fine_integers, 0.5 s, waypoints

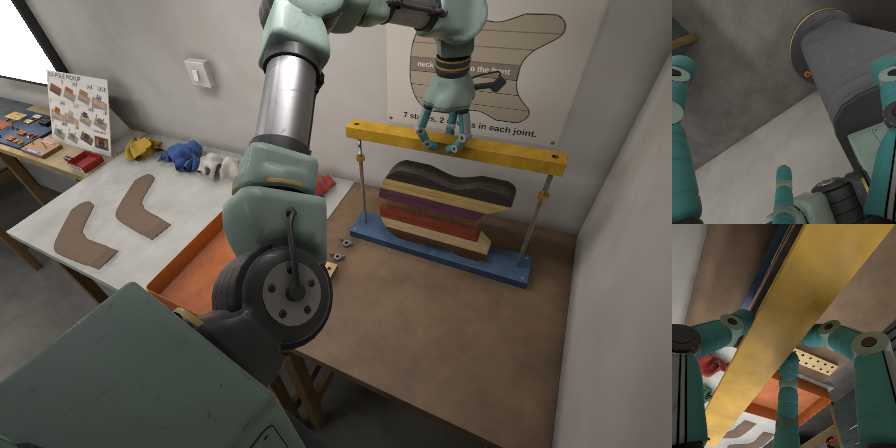R 91 -743 341, -1 0 -100, -16 99 0, 36, tips 0 -36 147, 15 15 143, -15 14 143. L 341 177 532, 0 0 -100, 0 -100 0, 142, tips 0 82 147, 71 -41 147, -71 -41 147. Base. Camera -165 -105 787, 49 -52 -70, -80 -59 -11
9080,-74313,34124,2482,-31266,-11,3586,0,-3587,14693,1506,1465,14276,-1520,1437,14266,34115,17667,53183,-31414,-13,48,14210,0,8201,14657,7109,-4105,14653,-7110,-4103,14653,0,0,0

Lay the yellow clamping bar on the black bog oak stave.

8751,-74424,33063,2480,-31461,-23,2062,0,-1587,14085,878,370,13867,-888,470,13799,33999,17646,53223,-31421,-6,16,14210,0,8202,14656,7110,-4105,14652,-7111,-4103,14652,2,-4,-1
